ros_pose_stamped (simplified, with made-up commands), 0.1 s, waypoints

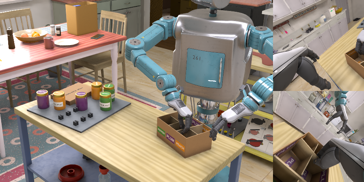R 549 61 85, 6 10 -99, 49 86 12, 0, tips 14 40 123, 17 52 124, 3 50 125. L 647 244 172, -3 -27 -96, -87 47 -11, 84, tips 15 3 124, 21 -96 125, 4 -96 125. Base. Camera 1831 510 854, -81 -43 -40, -47 88 1
right_pose: {position: {x: 0.5486, y: 0.0615, z: 0.0847}, orientation: {x: 0.257, y: 0.964, z: 0.059, w: 0.018}}
right_gripper: {position: 0.0000}
right_thumb: {thumb_x: 0.0143, thumb_y: 0.0399, thumb_z: 0.1232}
right_index: {index_x: 0.0167, index_y: 0.0520, index_z: 0.1241}
right_middle: {middle_x: 0.0030, middle_y: 0.0504, middle_z: 0.1248}
left_pose: {position: {x: 0.6469, y: 0.2441, z: 0.1723}, orientation: {x: 0.501, y: -0.855, z: 0.110, w: 0.080}}
left_gripper: {position: 0.0838}
left_thumb: {thumb_x: 0.0147, thumb_y: 0.0027, thumb_z: 0.1243}
left_index: {index_x: 0.0213, index_y: -0.0958, index_z: 0.1252}
left_middle: {middle_x: 0.0043, middle_y: -0.0963, middle_z: 0.1254}
base: {forward: 0.0000, left: 0.0000, turn_left: 0.000}

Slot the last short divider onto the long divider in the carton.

right_pose: {position: {x: 0.5493, y: 0.0629, z: 0.0765}, orientation: {x: 0.263, y: 0.963, z: 0.058, w: 0.013}}
right_gripper: {position: 0.0004}
right_thumb: {thumb_x: 0.0181, thumb_y: 0.0640, thumb_z: 0.1118}
right_index: {index_x: 0.0199, index_y: 0.0366, index_z: 0.1169}
right_middle: {middle_x: 0.0046, middle_y: 0.0411, middle_z: 0.1199}
left_pose: {position: {x: 0.6477, y: 0.2449, z: 0.1726}, orientation: {x: 0.501, y: -0.855, z: 0.109, w: 0.081}}
left_gripper: {position: 0.0833}
left_thumb: {thumb_x: 0.0148, thumb_y: 0.0026, thumb_z: 0.1244}
left_index: {index_x: 0.0212, index_y: -0.0951, index_z: 0.1251}
left_middle: {middle_x: 0.0046, middle_y: -0.0964, middle_z: 0.1253}
